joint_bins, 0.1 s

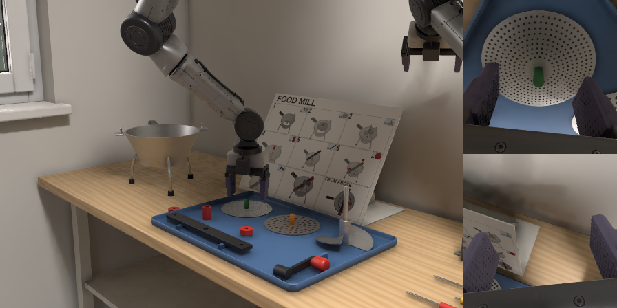R joints -2 16 -34 138 -15 -91 34, 385 -132 377, 72 -1 -70, -1 -100 0, 94. L joints 35 44 -96 87 43 -49 66, 325 278 50, 0 0 -100, 5 -100 0, 76. Torso joints 774. Base. Camera -881 -168 447, 90 37 -23, 37 -93 0

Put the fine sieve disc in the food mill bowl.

128 128 128 128 128 128 128 255 127 125 128 122 129 131 125 109 128 128 128 128
